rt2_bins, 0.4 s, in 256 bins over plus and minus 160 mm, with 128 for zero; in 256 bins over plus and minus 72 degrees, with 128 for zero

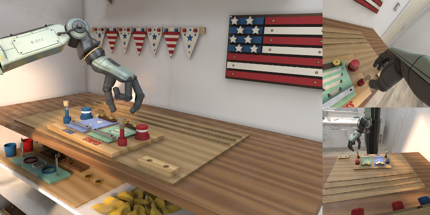R 491 14 156, 5 -2 -100, 81 -58 5, 46, tips 19 24 149, 31 89 150, 8 89 150, -13 48 79. Base. Camera 192 -825 380, 45 86 -24, 89 -45 2

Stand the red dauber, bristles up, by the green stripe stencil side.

0 148 83 165 128 128 128 82 128 118 128 128 138 128 128 138 128 128 128 128 128 128 128
